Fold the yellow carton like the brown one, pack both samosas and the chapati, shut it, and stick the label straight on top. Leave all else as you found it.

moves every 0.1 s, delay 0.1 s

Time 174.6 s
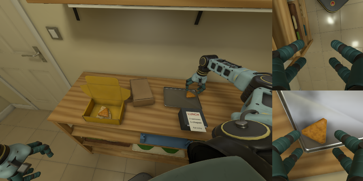C547 R600633380500600500407500537057t519463631i519537631m481536631r481463631e602561305 L412615268515599507472511405044t518530631i519470631m481470631r481530631e381568191 E472546

R501526497500501500500
R501532497
R501529498500502500500
R501524499
R500519499e493507506
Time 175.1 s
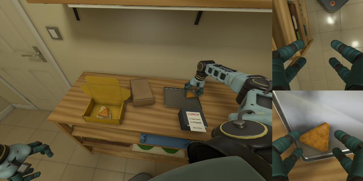C547 R600643379500600500408500538057t519463631i519537631m481536631r481463631e599565307 L412615268515599507472511405044t518530631i519470631m481470631r481530631e381568190 E472546

R500512499
hold
hold
Rt500506500i500494500m500494500r500506500
Rt500512500i500488500m500488500r500512500
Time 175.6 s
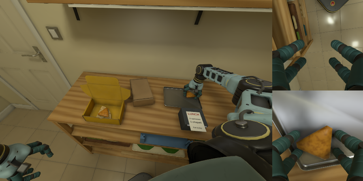C547 R600647380500600500408500539057t519463631i519536631m481536631r481463631e599566308 L412615268515599508472511405044t518530631i519470631m481470631r481530631e381568191 E472546

Rt500512500i500488500r500512500
Rt500511500i500496500m500488500r500508500
Rt500500499i500497499m500497499r500503499
Rr500503499
hold
hold
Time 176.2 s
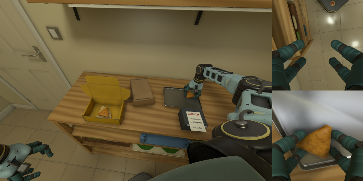C547 R600647380500600500408500539042t519471630i519530631m481530631r481469631e599566308 L412615268515599508472511405044t518530631i519470631m481470631r481530631e381568191 E472546

hold
R500501498
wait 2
R500495498
R500487498
R498471499
R496457499
R490448497
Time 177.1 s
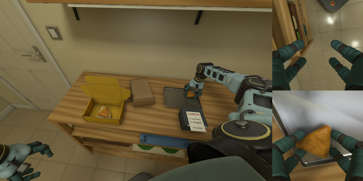C547 R600641379500600500408500539042t519471630i519530631m481530631r481469631e601562306 L412615267515599507472511405044t518530631i519470631m481470631r481530631e381568190 E472546

R484447494
R471456486500501500500
R458468479500502500500
R448481473499503501500
R442490469499503501500
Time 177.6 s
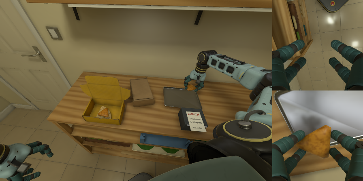C547 R589623375501600501408500540042t519471630i519530631m481530631r481469631e606554301 L412615268515599507472511405044t518530631i519470631m481470631r481530631e381568191 E472546

R439496467499504501500
R438498466500504501500
R438499466500504501500
R438499466499503501500
R438499466499503501500
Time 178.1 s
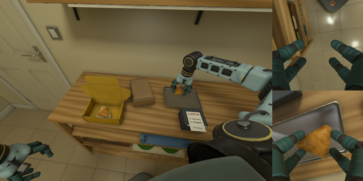C547 R563621362501600501411500545042t519471630i519530631m481530631r481469631e607554300 L412615268515599507472511405044t518530631i519470631m481470631r481530631e381568191 E472546

R438499467499503501500
R438499467500504501500
R438499467500504501500e481517520
R439499466500504501500
R439498467499503501500
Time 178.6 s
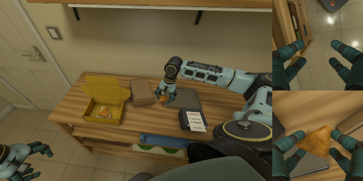C547 R537621348500600501413500550042t519471630i519530631m481530631r481469631e600561307 L412615268515599507472511405044t518530631i519470631m481470631r481530631e381568191 E472546

R439499468499503501500
R439499470500503501500
R437499474500504500500
R435499479500504500500
R434499486500504501500
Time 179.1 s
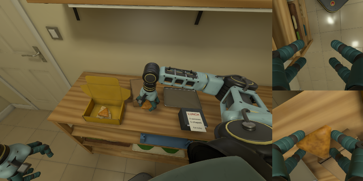C547 R508621335501600500416501555042t519471630i519530631m481530631r481469631e582572318 L412615268515599507472511405044t518530631i519470631m481470631r481530631e381568191 E472546

R433499492500505501500
R433499498500505501500
R432500502500505501500
R432500504501505501500e433501506
R433500505501504501500e433496502
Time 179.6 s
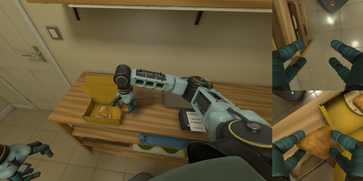C547 R481621333501600499420501560042t519471630i519530631m481530631r481469631e553577324 L412615268515599507472511405044t518530631i519470631m481470631r481530631e382568190 E472546

R436502505501504501500
R440505506501504501500
R450511509
R461515510
R477513508
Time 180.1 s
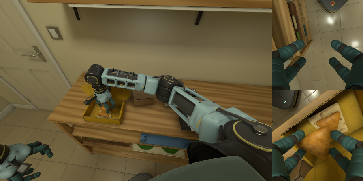C547 R455624336501600499424501565042t519471630i519530631m481530631r481469631e528575321 L413615267515599507472511405044t518530631i519470631m481470631r481530631e382568190 E472546

R490507505
hold
hold
hold
hold
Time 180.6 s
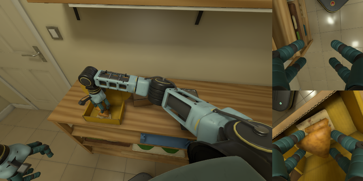C547 R451626338500600500424500565042t519471630i519530631m481530631r481469631e525575320 L413615267515599508472511405044t518530631i519470631m481470631r481530631e382567190 E472546

hold
hold
R503499500
R503499501
hold
hold
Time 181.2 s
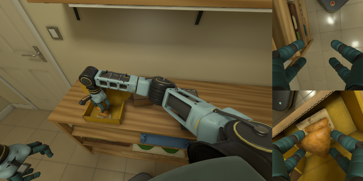C547 R451626338500600500424500565042t519471630i519530631m481530631r481469631e526575320 L413615267515599508472511405044t518530631i519470631m481470631r481530631e382567190 E472546

hold
hold
R500512500
R499524501
R499528501
R500525500
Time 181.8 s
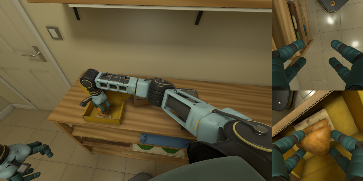C547 R451633339500600500424500565042t519471630i519530631m481530631r481469631e525577318 L413615267515599508472511405044t518530631i519470631m481470631r481530631e382567190 E472546

R501519500
R501515500
R501510499t500499501i500499500m500499500r500501500
Rt500495501i500503500m500503500r500498500
Rt500494500i500506500m500506500r500495500
